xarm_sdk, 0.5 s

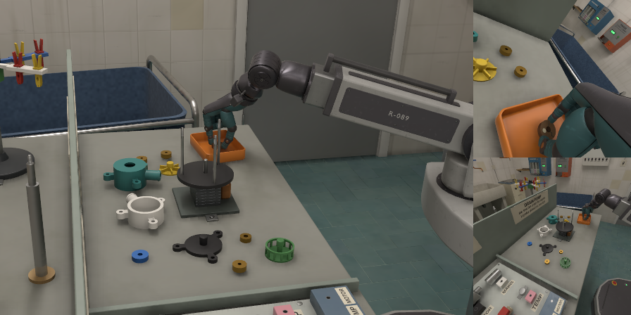R 633 -151 26, 0 0 -100, 78 -63 0, 7, tips 15 27 121, 15 65 123, 7 33 70, -8 28 64, -17 31 57. Base. Camera 734 1309 667, -9 -90 -42, -100 8 4
arm.set_servo_cartesian([633.1, -151.5, 26.5, 180.0, -0.3, 51.0])
arm.set_gripper_position(63)
arm.move_thumb(14.8, 26.9, 121.4)
arm.move_index(15.3, 64.9, 122.6)
arm.move_middle(7.1, 32.8, 70.0)
arm.move_ring(-7.5, 28.4, 64.0)
arm.move_little(-16.9, 30.7, 56.7)
base.move(0.0, 0.0, 0.0)

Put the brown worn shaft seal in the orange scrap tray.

arm.set_servo_cartesian([633.6, -151.7, 18.6, 179.9, -0.3, 51.0])
arm.set_gripper_position(80)
arm.move_thumb(15.3, 26.3, 121.4)
arm.move_index(15.3, 66.2, 122.6)
arm.move_middle(7.0, 32.8, 69.8)
arm.move_ring(-8.0, 28.4, 63.5)
arm.move_little(-16.9, 30.7, 57.5)
base.move(0.1, 0.1, 0.0)
